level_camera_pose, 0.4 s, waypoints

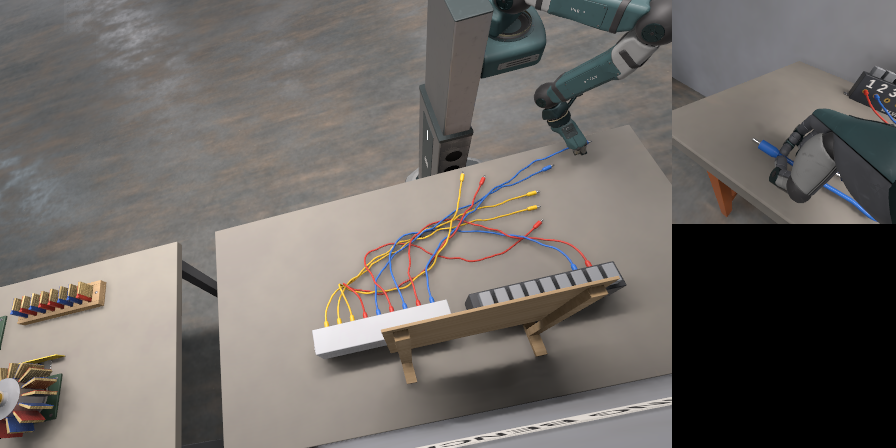R 598 1165 776, 38 91 13, 28 2 -96, 0, tips 18 35 106, 19 51 108, 7 45 63. Base. Camera 2004, -17 89 43, 98 18 0
R649791444538591513528502404000t500500500i500500500m500500500 B500500500

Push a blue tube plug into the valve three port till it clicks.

R647780435544589514506513401000t500506497i502493496
